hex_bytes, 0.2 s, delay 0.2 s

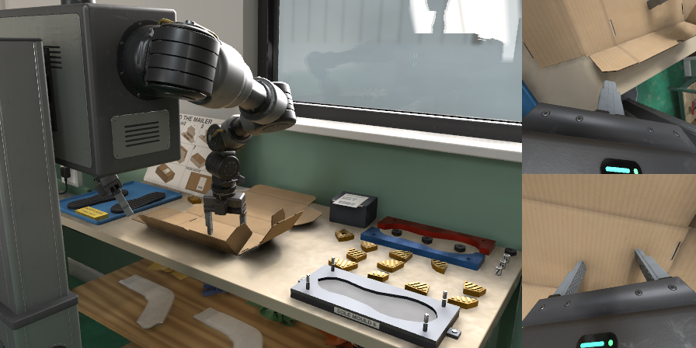R -95 530 1311, 4 99 14, 97 0 -25, 88. L -383 483 1344, 51 85 -15, 28 -33 -90, 0. Base. Camera 1346, 0 26 97, 100 -1 0

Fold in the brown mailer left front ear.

8008008008008008003198D17D984C7FC80B782FEE800800800
